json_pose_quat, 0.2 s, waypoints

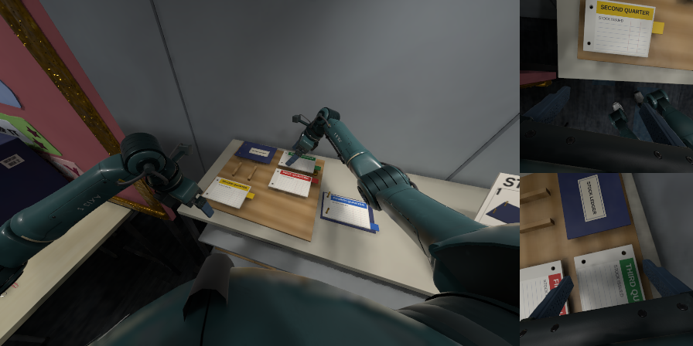R 652 -278 53, 25 40 -88, 84 -54 -1, 110. L 423 105 123, 16 -13 -98, -65 -76 0, 110. Base. Camera 109 -18 520, 70 -15 -70, -21 -98 0
{"right": {"position": [0.652, -0.278, 0.053], "rotation": [0.119, -0.853, -0.462, -0.212], "gripper": 0.110}, "left": {"position": [0.423, 0.105, 0.123], "rotation": [0.034, 0.933, -0.344, 0.099], "gripper": 0.110}, "base": [0.000, 0.000, 0.000]}

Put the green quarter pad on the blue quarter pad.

{"right": {"position": [0.650, -0.278, 0.038]}}
